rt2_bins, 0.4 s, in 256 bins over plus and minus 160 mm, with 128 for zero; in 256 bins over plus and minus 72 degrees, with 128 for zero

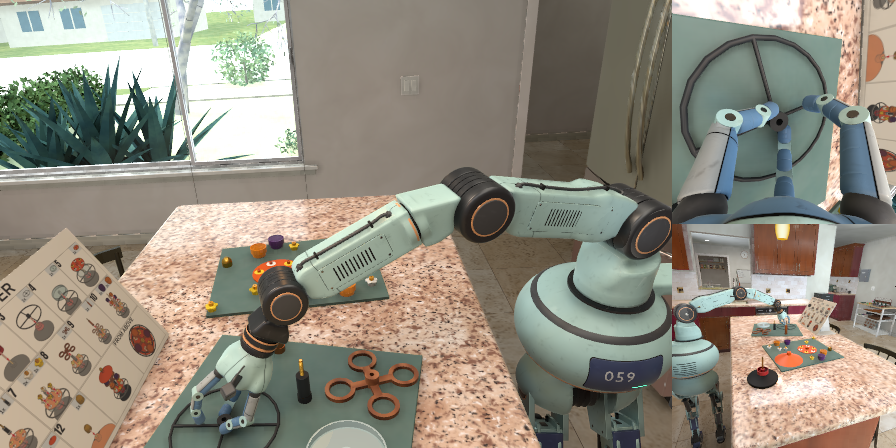R 259 -779 948, 17 -49 -85, -68 -69 26, 33, tips 0 -16 147, 28 16 147, -21 13 149. Base. Camera 880 -532 1590, -91 -4 -42, -2 100 -6

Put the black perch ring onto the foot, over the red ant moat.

0 125 129 181 128 128 128 223 128 128 128 128 128 128 128 128 128 128 128 128
